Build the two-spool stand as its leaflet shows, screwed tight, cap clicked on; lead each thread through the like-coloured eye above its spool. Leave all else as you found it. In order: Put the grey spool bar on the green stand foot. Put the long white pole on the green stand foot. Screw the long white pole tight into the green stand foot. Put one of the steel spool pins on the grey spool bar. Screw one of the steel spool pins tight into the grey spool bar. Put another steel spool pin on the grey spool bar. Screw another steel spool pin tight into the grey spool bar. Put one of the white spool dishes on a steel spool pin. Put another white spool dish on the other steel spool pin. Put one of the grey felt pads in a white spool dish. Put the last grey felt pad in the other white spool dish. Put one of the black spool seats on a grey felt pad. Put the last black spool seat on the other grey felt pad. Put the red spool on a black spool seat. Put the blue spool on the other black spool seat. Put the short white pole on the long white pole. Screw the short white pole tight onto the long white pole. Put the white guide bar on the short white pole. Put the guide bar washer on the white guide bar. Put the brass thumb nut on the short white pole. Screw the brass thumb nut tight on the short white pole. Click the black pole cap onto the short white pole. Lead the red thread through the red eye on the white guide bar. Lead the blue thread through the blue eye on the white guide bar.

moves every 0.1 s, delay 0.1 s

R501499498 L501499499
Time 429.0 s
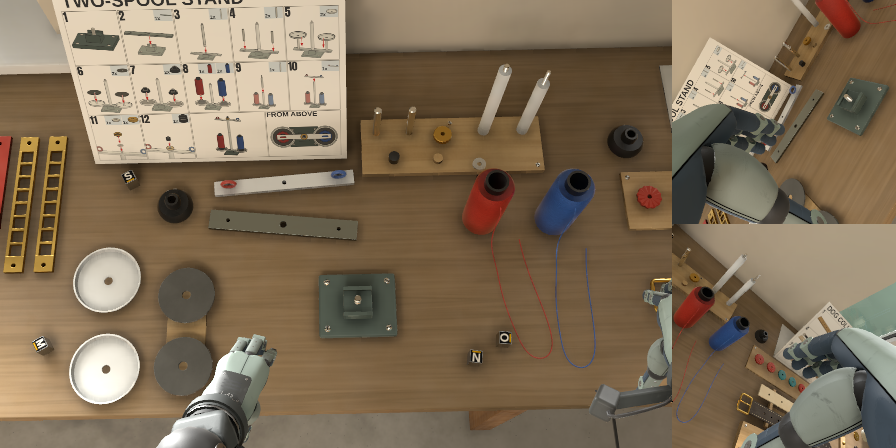C570 R575690287500600499526501597081t513490603i518589604m503590605r489590602e600658208 L473726281500600501474500403081t513510603i518411604m503410605r489410602e515654232

R501498498 L501498499
R501494499e499495501 L501494498e499495501
R501489499e500489501 L501488498e499489501
R501483498e500483501 L501483498e499483501
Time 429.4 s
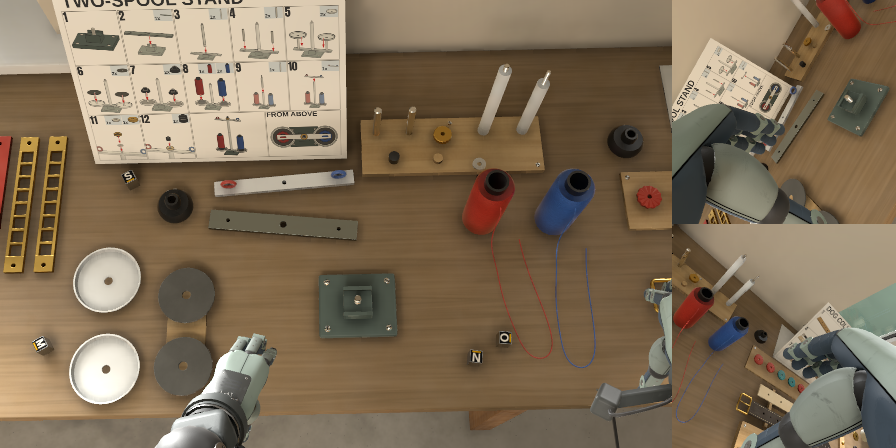C570 R575689288500600499526501597081t513490603i518589604m503590605r489590602e600657208 L473725281500600500474500403081t513510603i518411604m503410605r489410602e515653232

R501479498e499481501 L501478499e499480501
R501474498e496480501 L500474499e500478500
R501473498e495480501 L500473499e500478499
R501475498e496480501 L501474498e500478499
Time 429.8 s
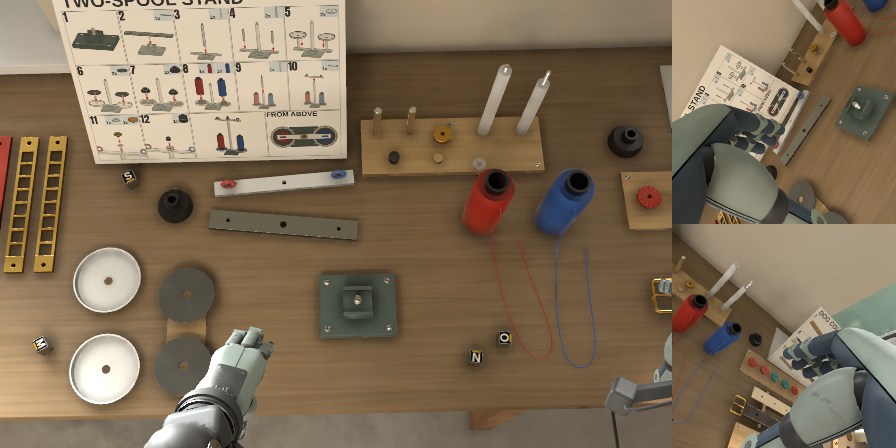C570 R575679287500600499526501597081t513490603i518589604m503590605r489590602e599649208 L473715281500600500474500403081t513510603i518411604m503410605r489410602e515645232

R501477499e498480501 L501477498e500479500
R501478499e498480501 L501478499e499479501
R501478498e499480501 L501478499e499479501
R500479498e500479501 L501478499e499479501
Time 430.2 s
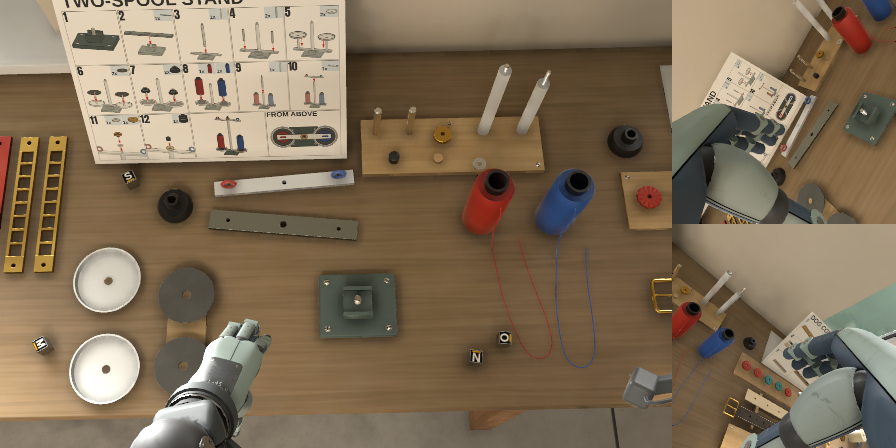C570 R575669288500600499526501597081t513490603i518589604m503590605r489590602e598640208 L473705281500600500474500403081t513510603i518411604m503410605r489410602e516636231

R501479498e500479501 L500478498e499479501
R501478498e499479501 L501477498e499479501
R501477498e499480501 L501477499e499479501
R501479498e500479501 L501479499e499479502
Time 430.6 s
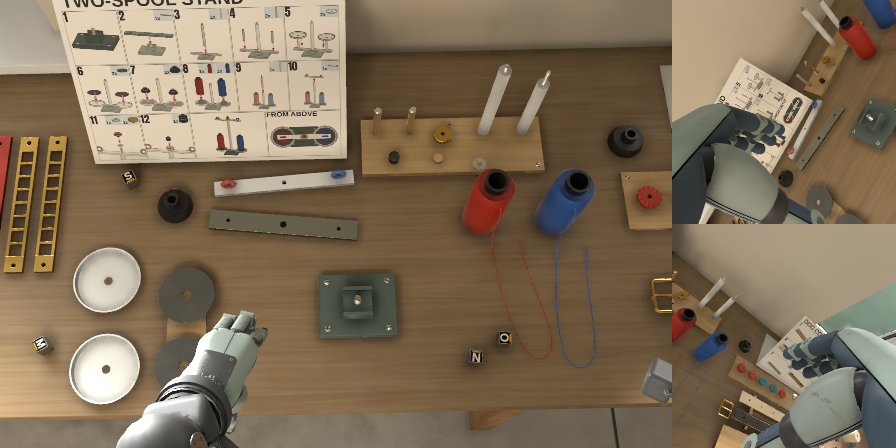C570 R575660287500600499526501597081t513490603i518589604m503590605r489590602e598631207 L473696281500600500474500403081t513510603i518411604m503410605r489410602e516627231

R501479499e499479501 L501478499e499479501
R501478499e499480501 L501478498e499479501
R501477498e499479501 L501477498e499479501
R501479498e500479501 L500478498e499479502
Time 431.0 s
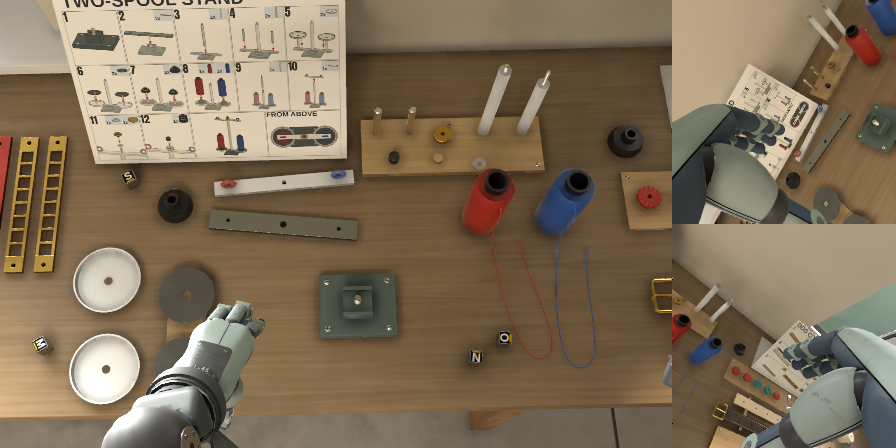C570 R575650288500600499526501597081t513490603i518589604m503590605r489590602e598619207 L473686281500600500474500403081t513510603i518411604m503410605r489410602e516615231

R501479498e500479501 L501478499e499479501
R501478498e500479502 L501478499e499479501
R501480498e501479502 L501479498e499479502
R501483498e504478502 L501483498e499480504
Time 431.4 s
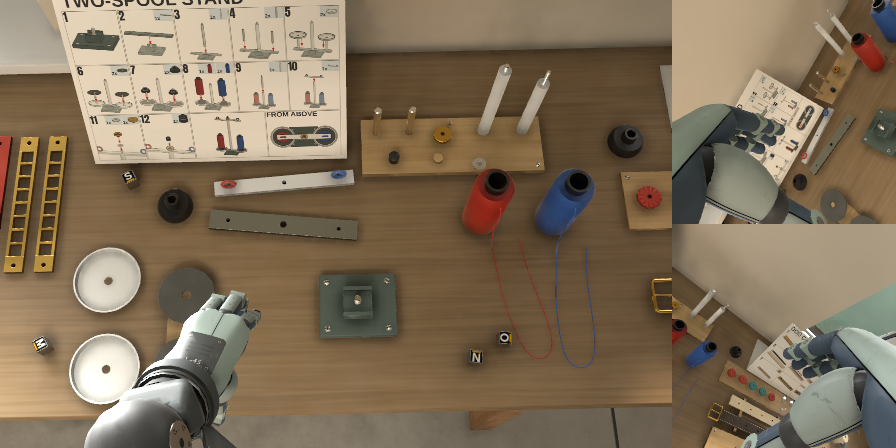C570 R574642287500600499526501597081t513490603i518589604m503590605r489590602e599612207 L473678281500600500474500403081t513510603i518411604m503410605r489410602e515608231

R501488498e504484502 L501488499e499486504
Re501493501 L501494499
hold
hold
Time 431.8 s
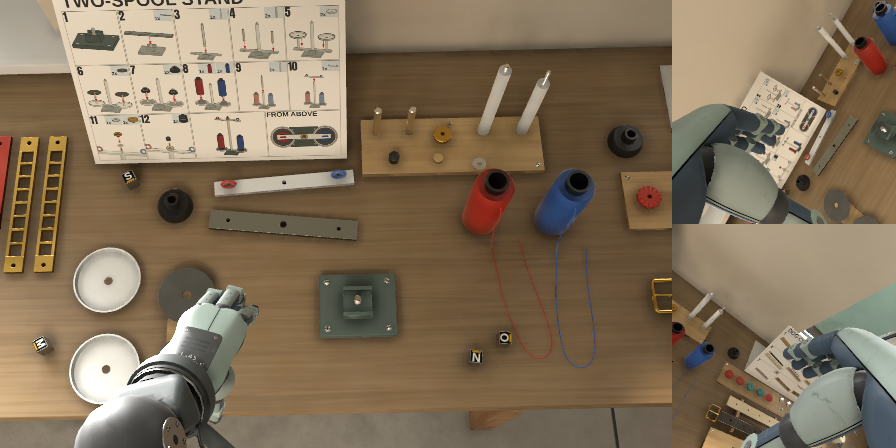C570 R575638287500600499526501597081t513490603i518589604m503590605r489590602e600605208 L473674281500600500474500403081t513510603i518411604m503410605r489410602e515602232

R501498498
hold
hold
B502503502
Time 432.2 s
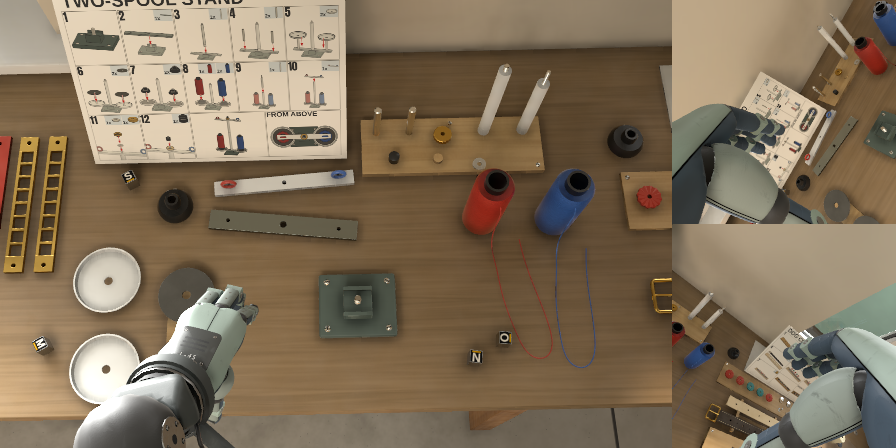C570 R574638287501600499526501597081t513490603i518589604m503590605r489590602e600606208 L473674281500600500474500403081t513510603i518411604m503410605r489410602e515602232

B508509506
B516518512
B523527518
B529536523
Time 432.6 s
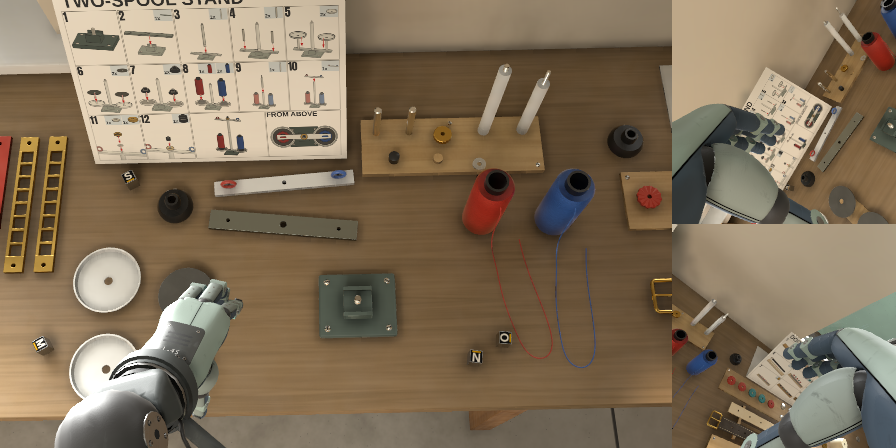C570 R569638292500600500524500597081t513490603i518589604m503590605r489590602e596606213 L468673283499600501476501403081t513510603i518411604m503410605r489410602e511602235

B535542527
B539547531
B541551533
B542553534
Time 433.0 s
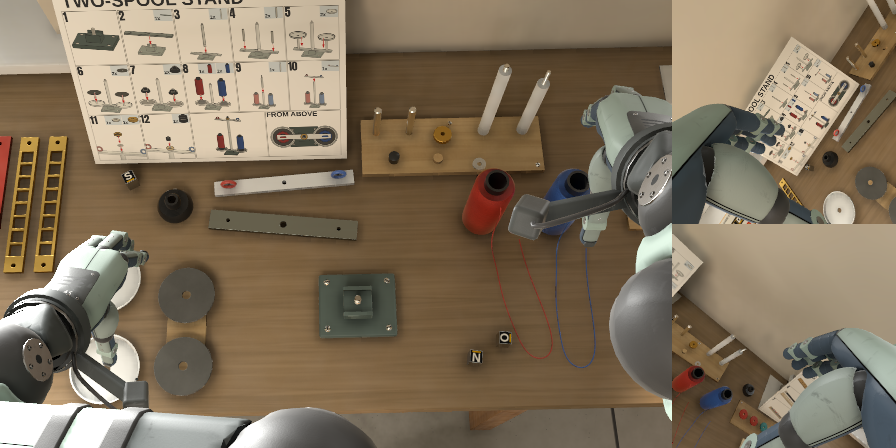C570 R544638313501600499516501599081t513490603i518589604m503590605r489590602e580606233 L443674296500600500485500401081t513510603i518411604m503410605r489410602e494602249

B543553534
B541551534
B539548532
B536543529
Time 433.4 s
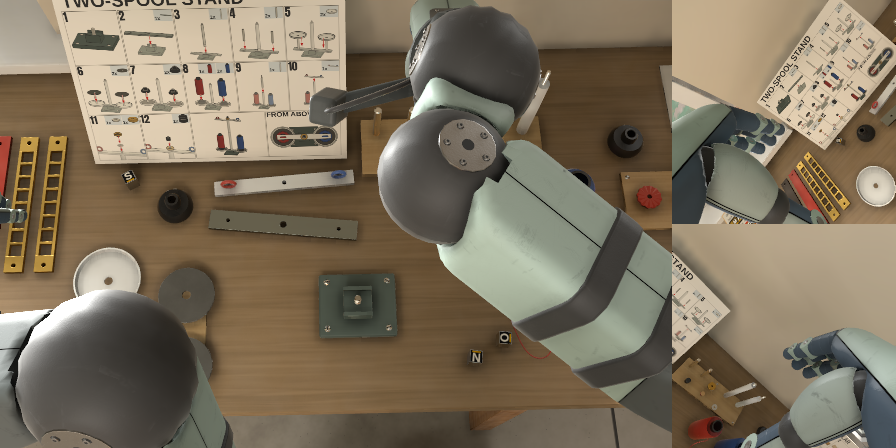C570 R508638335501600499504501600081t513490603i518589604m503590605r489590602e551605262 L410674307500600500496500400081t513510603i518411604m503410605r489410602e463602267

B531537524
B525530520
B518522515
B511513509
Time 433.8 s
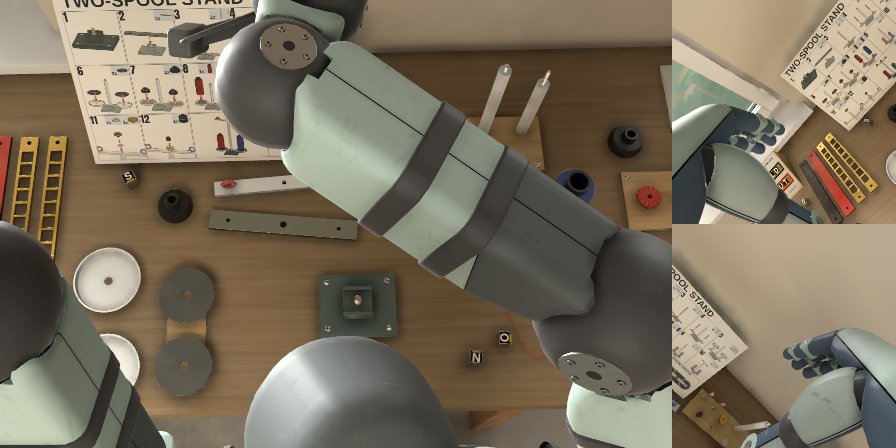C570 R488638346501600499498501600081t513490603i518589604m503590605r489590602e536605275 L392674311500600500502500400081t513510603i518411604m503410605r489410602e448602275

hold
hold
hold
hold
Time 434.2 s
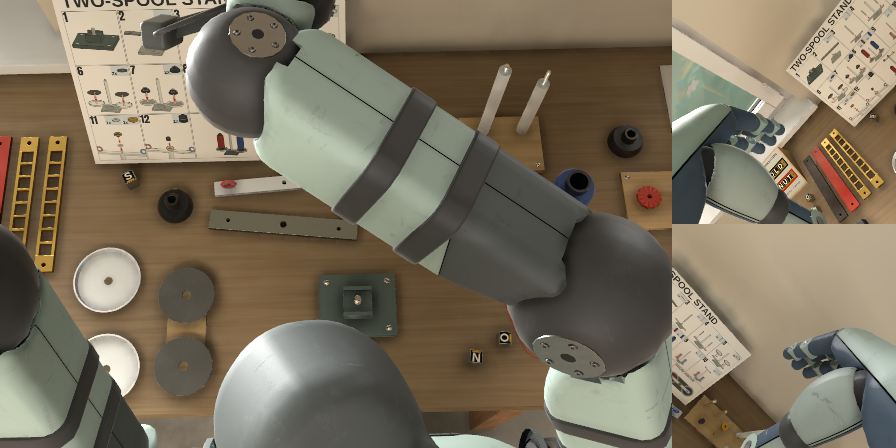C570 R487638346501600499498501600081t513490603i518589604m503590605r489590602e535605276 L391674311500600501502501400081t513510603i518411604m503410605r489410602e446602276

hold
hold
hold
hold
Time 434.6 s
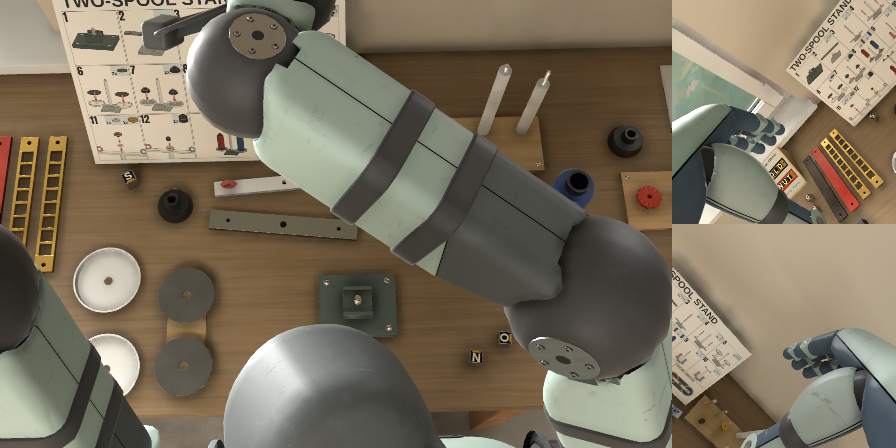C570 R486638346501600499498501600081t513490603i518589604m503590605r489590602e534606276 L390675311500600500502500400081t513510603i518411604m503410605r489410602e445602276

hold
hold
hold
Lm500502500
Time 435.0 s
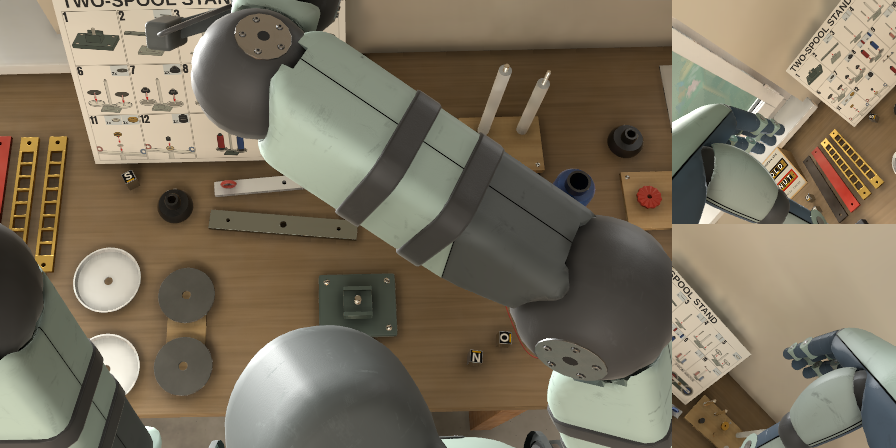C570 R487638346501600499498501600081t513490603i518589604m503590605r489590602e534605276 L391674311500600500502500400081t513510603i518411604m503410605r489410602e446602276

Li498500500m500517498r500511501
Li496500500m500540486r500539494
Li496500500m501548466r501552474
Li497500500m502535461r502542458
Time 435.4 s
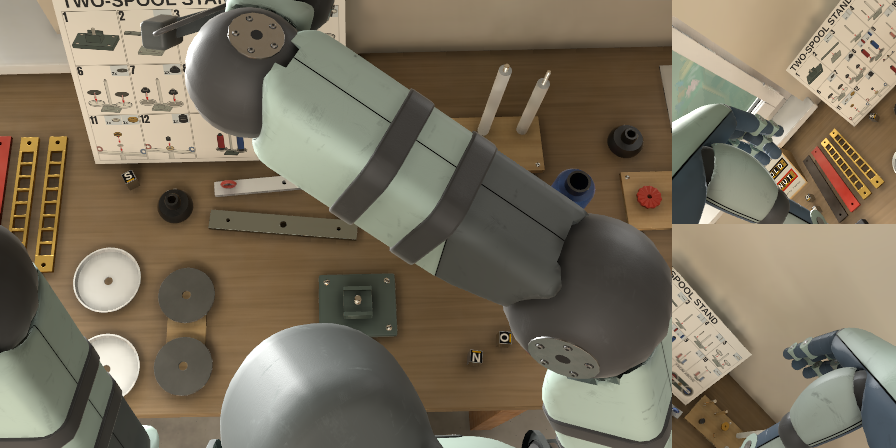C570 R487638346501600499498501600081t513490603i518589604m503590605r489590602e534606276 L391674311500600500502500400073t513510603i515411604m503439599r489435601e446602276

Lm502515471r502520460
Lm501503487
hold
Lt500499500r500500497
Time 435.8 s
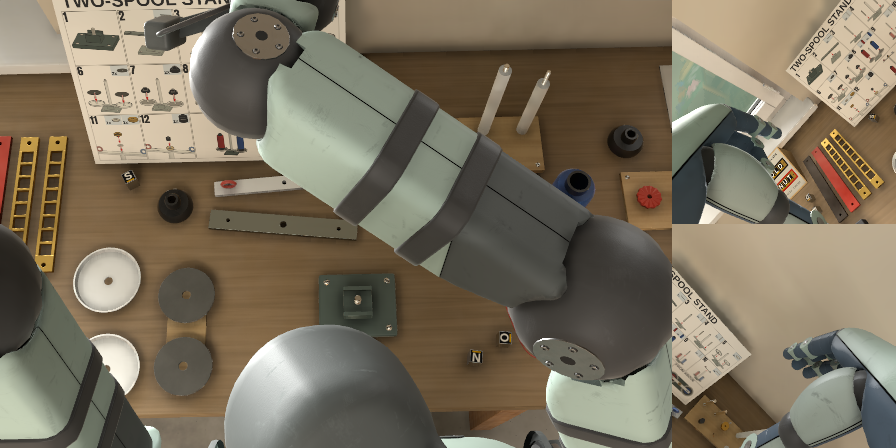C570 R487638346501600499498501600081t513490603i518589604m503590605r489590602e534606276 L391674311500600500502500400061t513511603i513411604m505464563r492466557e446602276

R507504498501498500500 L505505501t500496501i500503501
R514510496501495501500 L512512504t500493501i500507501
R525519494502490503500 L521521509500501500500t500491498i500510497
R534526493503487504500 L529530514t500490494i500511493
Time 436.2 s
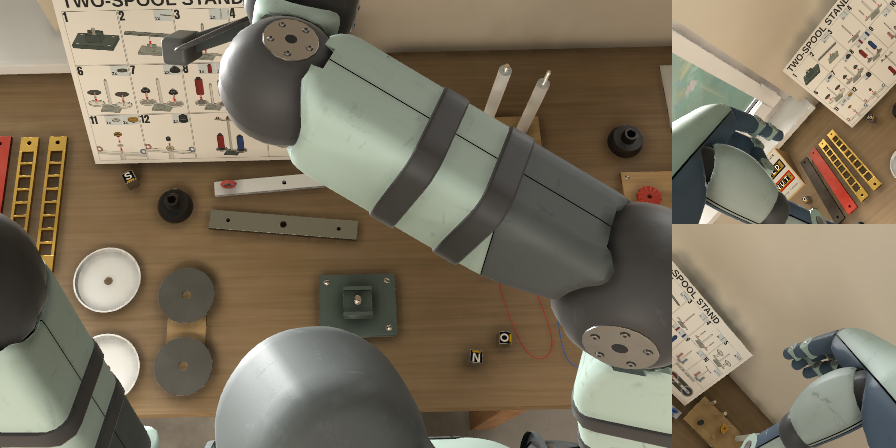C570 R490641345500600500493500600081t513490603i518589604m503590605r489590602e540604278 L393678312500600501502501400053t513505604i513417605m505463563r492466556e447603278

R540531491504484505500e578503511 L533536517500501501500t500489489i500510489
R540534490505483504500e576511508 L533539517500501501500t500490488i500509489
R539534488505483504500e572520508 L531539516500501500500t500493496i500502499m500500499
R538534488504483504500 L531540515500501500500t499501499i499499499
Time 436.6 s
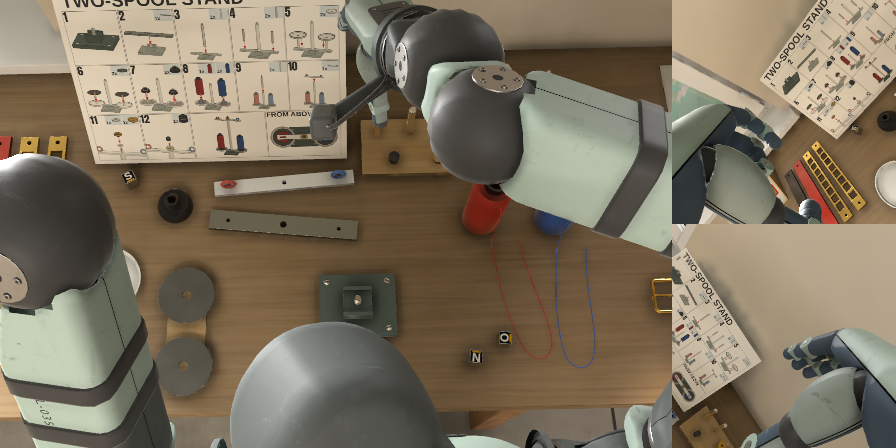C570 R506655342493600506470492595081t513490603i518589604m503590605r489590602e572605283 L407693320499600500500500400032t513492593i513431593m505463563r492466556e453607287

R539535489504483504500 L531540516501502500500t500499498i500501498
R541535490504483504500 L532539517t500498497i500503496
R541535490504483504500 L532539517500501500500t500497497i500503497e519529527
R541535491504483504500 L532539516500501500500t500494499i500505500r500500499e518525521
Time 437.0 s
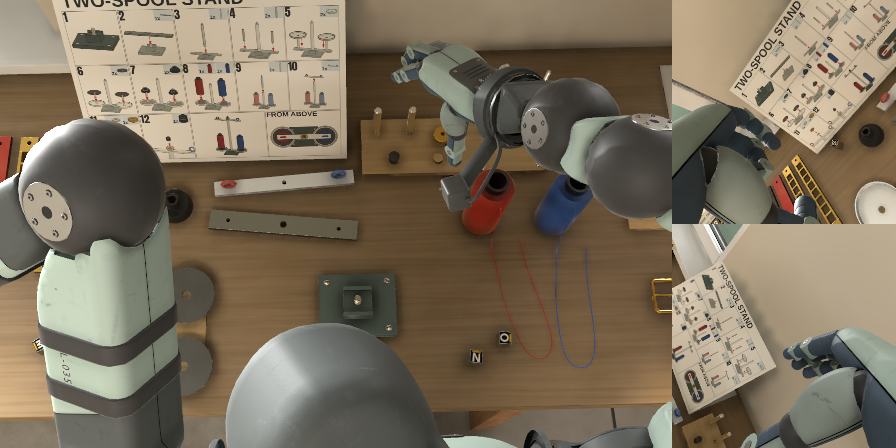C570 R522669338485598510448484584081t513490603i518589604m503590605r489590602e601618283 L420711328500600501498501400030t513490591i513432592m505463562r492466556e458616298

R541535491505483504500 L532540516500501500500t500499499i500501500r500500499e510517513
R540534490505483504500 L531539516500502500500r500500501e505512509
R539534490505483503500 L531539516r500500501e502513509
R539534491504483503500 L530539517501501500500t500501500e501515510
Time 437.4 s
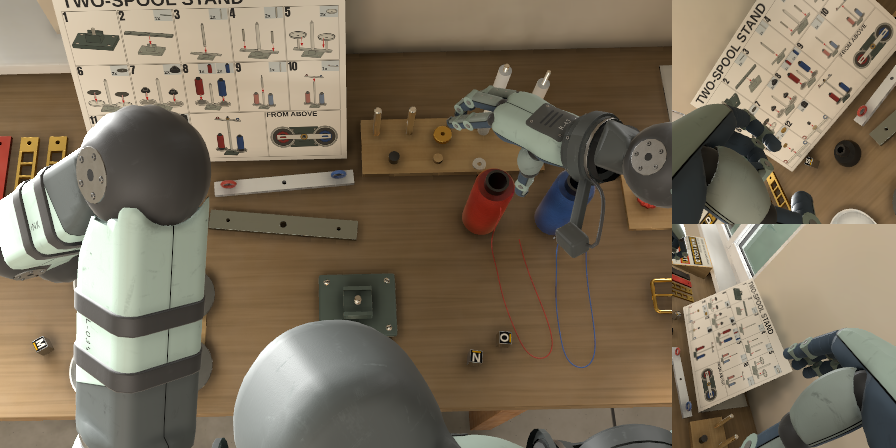C570 R539684335476596511430475567081t513490603i518589604m503590605r489590602e623642275 L434728336500600500496500400027t513488590i513433592m505463562r492466555e463624304

R539535491504482503500 L531540517501501500500e499517512
R539535491505483504500 L531539517500502500500e497519513
R539535492505483504500 L531539517500502500500e495522514
R538534491505483503500 L530539517e497527515
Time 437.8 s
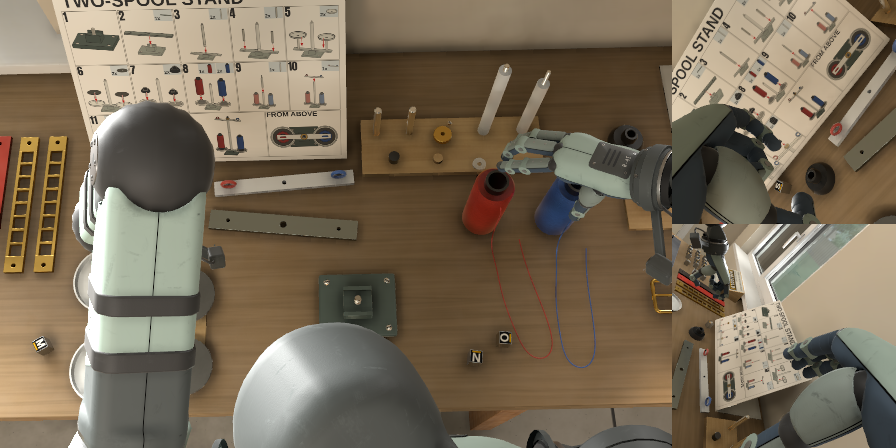C570 R555699331467594511418466546081t513490603i518589604m503590605r489590602e632664262 L447745344500600500494500400028t513488590i513433592m505463562r492466556e463631309

R536533491505483503500 L530539518501501500500e499531515
R534531492504484503500 L530540518e507535514
R528525494503487502500 L530539516500502500500e504536513
R519517495502491501500 L529536515e502536511
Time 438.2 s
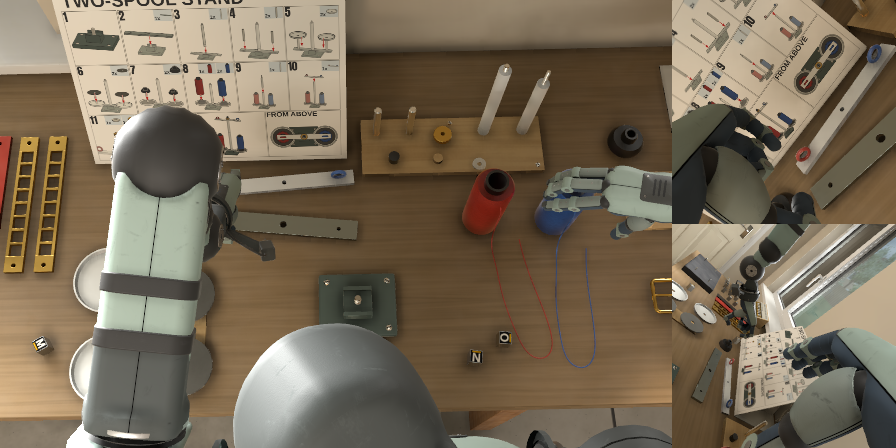C570 R571713328459591507412459523081t513490603i518589604m503590605r489590602e633672256 L461762352500600501493501400028t513488590i513433592m505463562r492466556e463644315

R509509496501495500500 L521529512e504530507
L515520508501501500500e506524504
L508510504
R499498499
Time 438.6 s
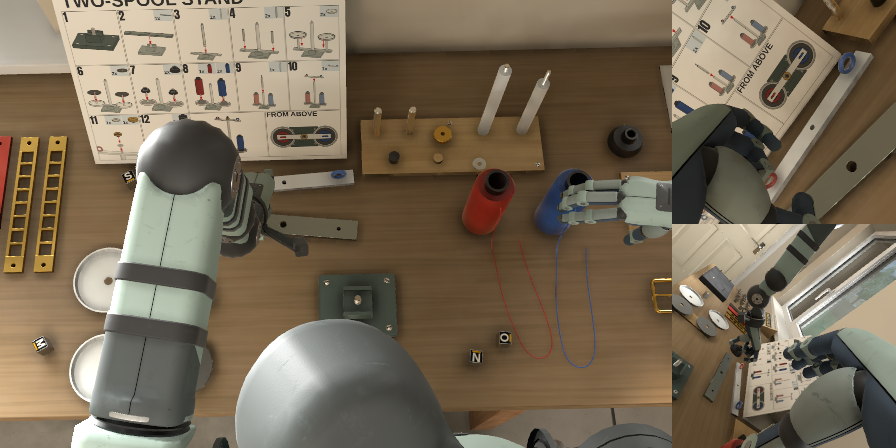C570 R574716327458591506411458517081t513490603i518589604m503590605r489590602e633671257 L470773357500600501491501400028t513488590i513433592m505463562r492466556e464656319

hold
hold
L499500499
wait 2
R498499498
hold
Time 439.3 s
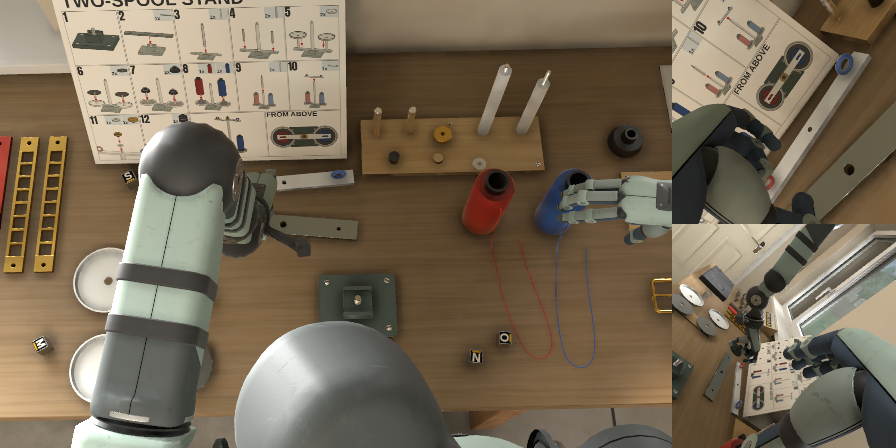C570 R575716327458591506411458517081t513490603i518589604m503590605r489590602e633671257 L470773357500600501491501400028t513488590i513433592m505463562r492466556e464657319

hold
L502506500
L505514501
L508523502e497524503
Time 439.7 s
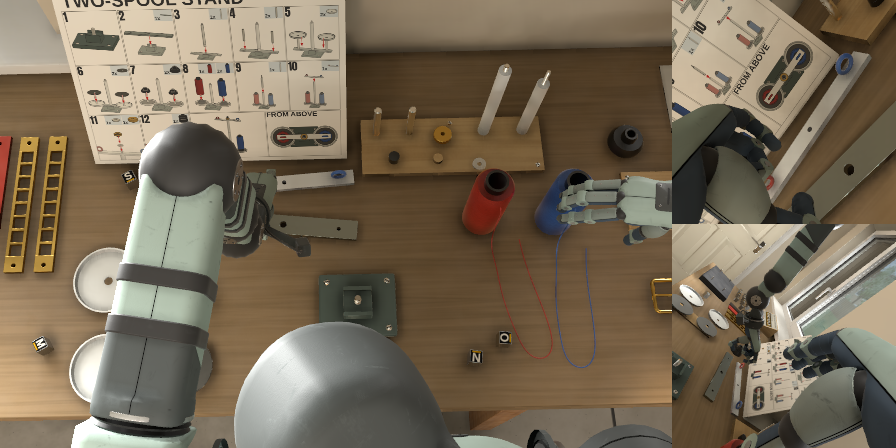C570 R574716327458591506411458517081t513490603i518589604m503590605r489590602e633671257 L470774358500600501491501400028t513488590i513433592m505463562r492466556e465658319

L509528503500499500500e494529503
Re500498501 L506527502e496530502
L504524501e500527500
L502519500501500500500
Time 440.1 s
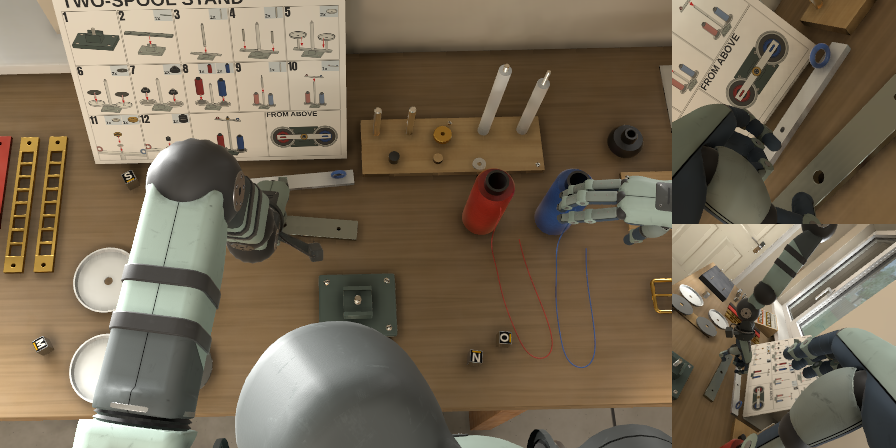C570 R574716327458591506411458517081t513490603i518589604m503590605r489590602e633671257 L474786359500600501492501400028t513488590i513433592m505463562r492466556e463672320

L500514499
L499507499
L499502499
hold
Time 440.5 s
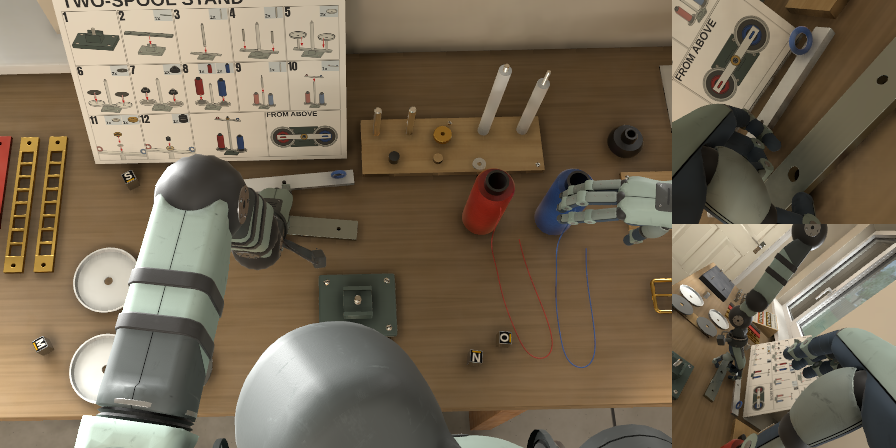C570 R574716327458591506411458517081t513490603i518589604m503590605r489590602e633671257 L474791359500600501492501400028t513488590i513433592m505463562r492466556e464676320

hold
hold
hold
L499499499
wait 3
L499501499
L499502499
L499503498
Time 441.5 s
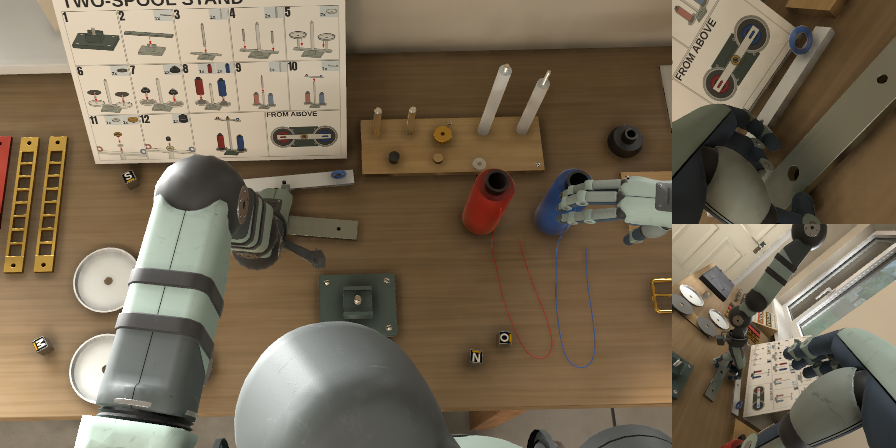C570 R574716327458591506411458517081t513490603i518589604m503590605r489590602e633671257 L474792359500600501492501400028t513488590i513433592m505463562r492466556e463677319

L499502499
L499502499
L499502500
L499502499
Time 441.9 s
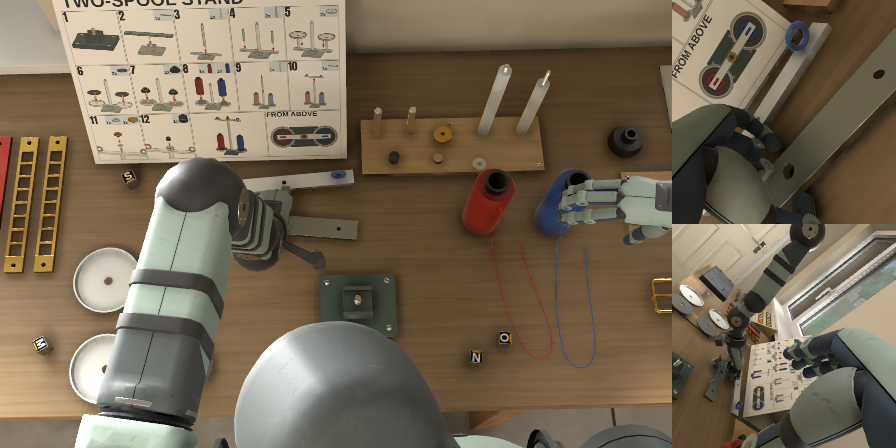C570 R574716327458591506411458517081t513490603i518589604m503590605r489590602e633671257 L474793359500600501492501400028t513488590i513433592m505463562r492466556e463677319

L499502499
hold
L499499499
hold
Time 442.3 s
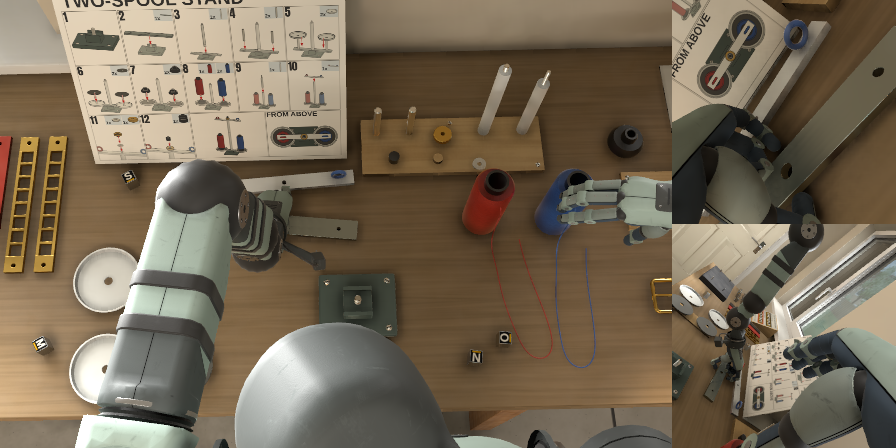C570 R574716327458591506411458517081t513490603i518589604m503590605r489590602e633671257 L474793359500600502492502400028t513488590i513433591m505463562r492466556e463678319

hold
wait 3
Lt500498500i500502500
Lt501495500i501505500
hold
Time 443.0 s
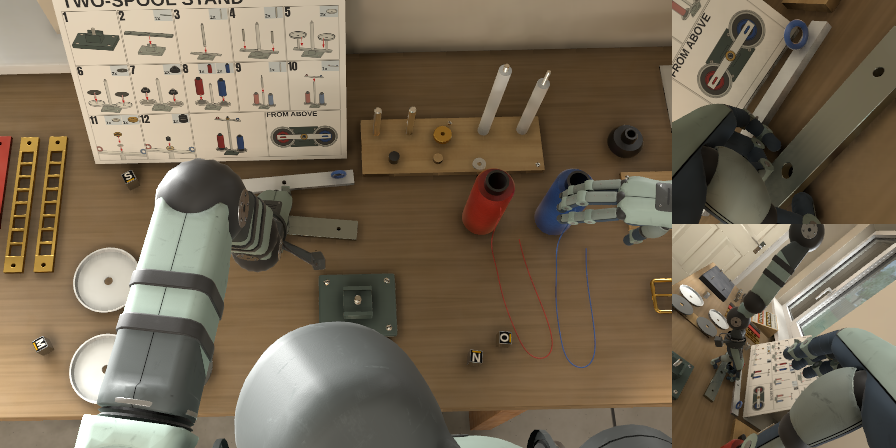C570 R574716327458591506411458517081t513490603i518589604m503590605r489590602e633671257 L474793359500600501492501400027t513488590i513433591m505463562r492466556e463678319

Li501505500
Lt500498500i500505500
Lt499503500i500505500
Li500505500
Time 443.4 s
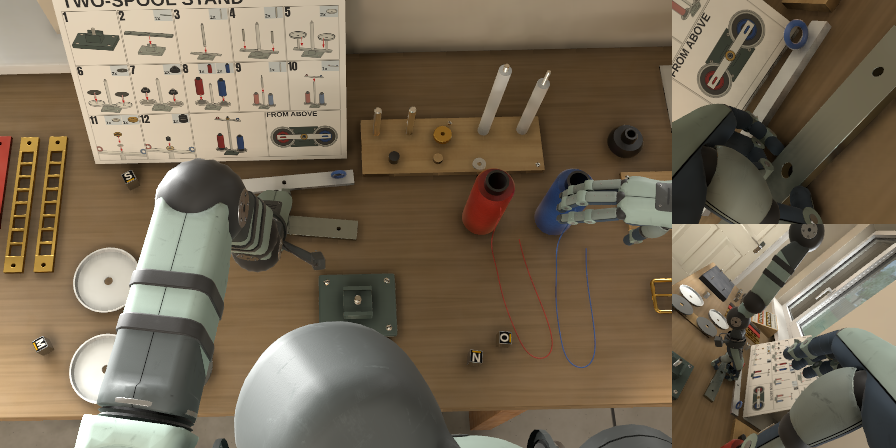C570 R574716327458591506411458517081t513490603i518589604m503590605r489590602e633671257 L474793359500600501492501400020t514484591i514439591m505463562r492466556e463678319

Lt500501500i500501500
L499500499t500496499i500503498r500500499
Lt501491498i501506497m500500497r500500497
L499500498t501490498i502508497
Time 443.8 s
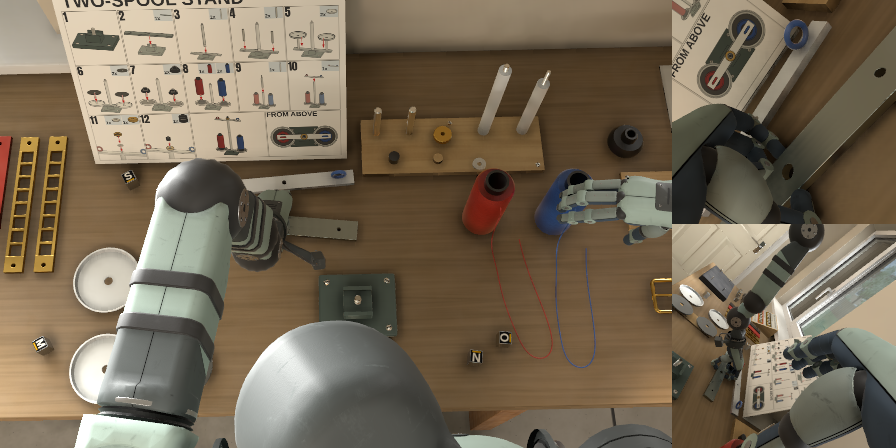C570 R574716327458591506411458517081t513490603i518589604m503590605r489590602e633671257 L474793359500600501492501400020t513485590i514443591m505463562r492466556e463678319

L499500499i501508497
L500501499t501490498i502510497m500500497r500500498
Lr500500498
Lm500500497r500500498
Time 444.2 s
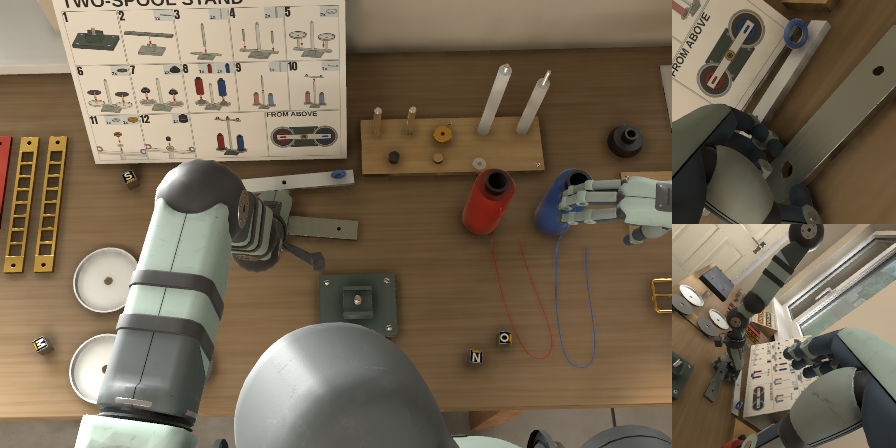C570 R574716327458591506411458517081t513490603i518589604m503590605r489590602e633671257 L474794359500600501492501400017t514483591i514443591m505463559r492466553e463678319

L500501499500500500500i501511496m500500497r500500498
hold
Lm500500498r500500498
hold
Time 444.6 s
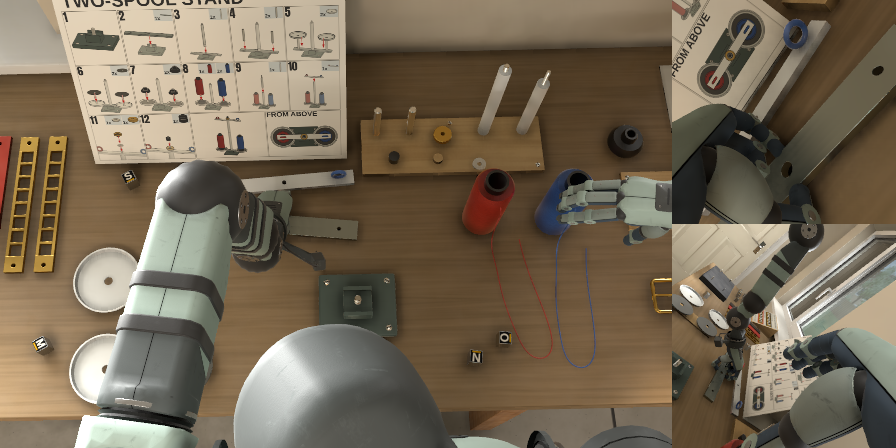C570 R574716327458591506411458517081t513490603i518589604m503590605r489590602e633671257 L474793359500600502492501400017t513482591i514442592m505463555r492466550e463678319

L499498499
L499490499m500499499r500499498
L500482499
L502476497
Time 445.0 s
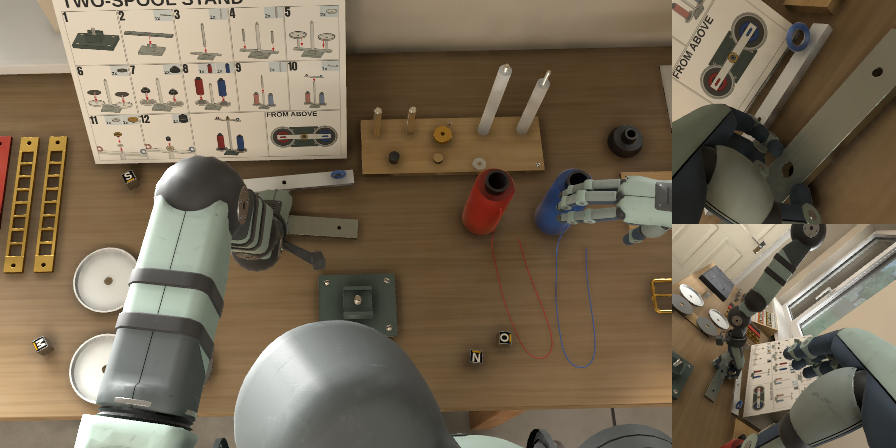C570 R574716327458591506411458517081t513490603i518589604m503590605r489590602e633671257 L474791359500600501492501400017t514482591i514442592m505463554r492466548e463677319

L507475491500499500500
L517479479500498500500t500491496m500500499r500499500
L527485468500497500500e506490499
L533488462500497500500e506497499
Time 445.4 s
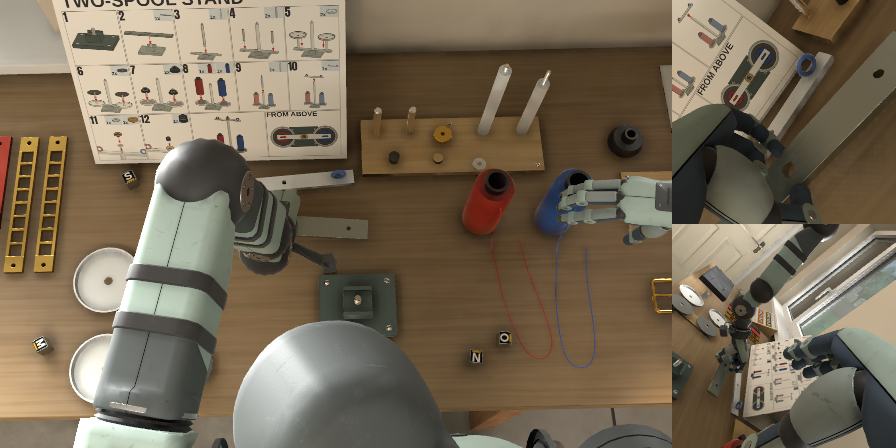C570 R574716327458591506411458517081t513490603i518589604m503590605r489590602e633671257 L479782353500600501494501400017t514482591i514442592m505462553r492465547e466667319

L534489459500497500500e505504499
L536489458500497500500e506512500
L535489459500497500500e510517498
L531489463500497500500e511521497
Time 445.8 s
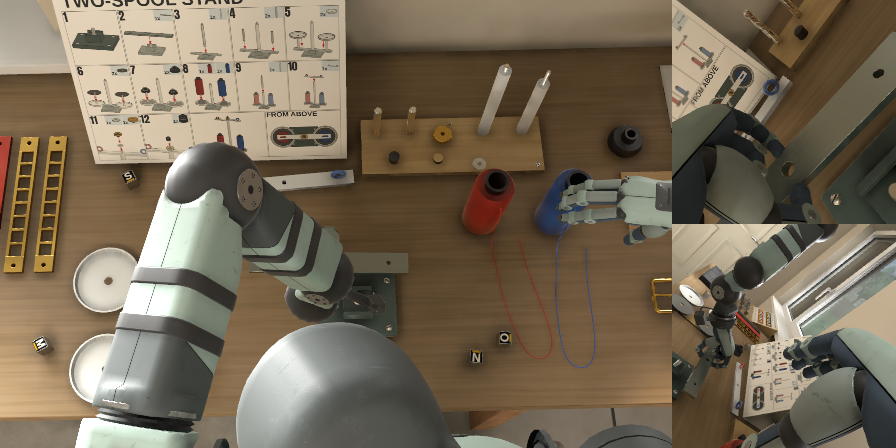C570 R574716327458591506411458517081t513490603i518589604m503590605r489590602e633672257 L495778336500600501499501400017t514482591i514442592m505462552r492464547e468668319

L526493469500497500500e509527495
L515502481e503527496
L505510492e501519497
L500508498
